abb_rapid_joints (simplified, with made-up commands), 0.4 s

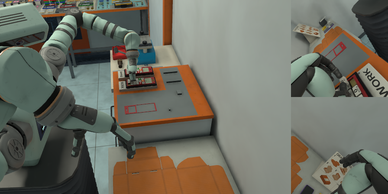R joints 27 116 28 102 149 -114 67, 363 -375 1307, 0 0 -100, 100 0 0, 81, tips 13 -10 103, 18 89 104, 3 90 105. L joints 67 104 -76 107 -60 72 81, 376 369 966, -8 -1 -100, -16 99 0, 5, tips 14 -25 91, 15 -49 92, 6 -37 57. Torso joints 241. Base. Camera 448 -695 1666, 0 80 -60, 100 -2 -4
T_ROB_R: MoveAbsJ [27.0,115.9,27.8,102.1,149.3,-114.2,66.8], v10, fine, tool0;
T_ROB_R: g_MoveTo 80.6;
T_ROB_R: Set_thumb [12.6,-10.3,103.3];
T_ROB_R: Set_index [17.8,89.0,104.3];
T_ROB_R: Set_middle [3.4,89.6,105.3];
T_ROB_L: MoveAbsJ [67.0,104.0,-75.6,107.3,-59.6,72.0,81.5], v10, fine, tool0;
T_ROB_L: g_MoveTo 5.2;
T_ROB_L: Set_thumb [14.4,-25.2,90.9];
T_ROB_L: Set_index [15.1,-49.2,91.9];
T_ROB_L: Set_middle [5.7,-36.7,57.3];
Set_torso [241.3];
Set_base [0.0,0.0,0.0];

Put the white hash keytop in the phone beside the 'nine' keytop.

T_ROB_R: MoveAbsJ [27.1,115.8,27.8,102.1,149.3,-114.3,66.9], v10, fine, tool0;
T_ROB_L: MoveAbsJ [66.0,104.1,-76.1,108.4,-59.8,72.2,79.6], v40, fine, tool0;
T_ROB_L: g_MoveTo 0.0;
T_ROB_L: Set_thumb [14.5,-28.2,89.7];
T_ROB_L: Set_index [15.3,-46.6,90.8];
T_ROB_L: Set_middle [5.6,-36.7,57.2];
Set_base [0.0,-0.2,0.0];
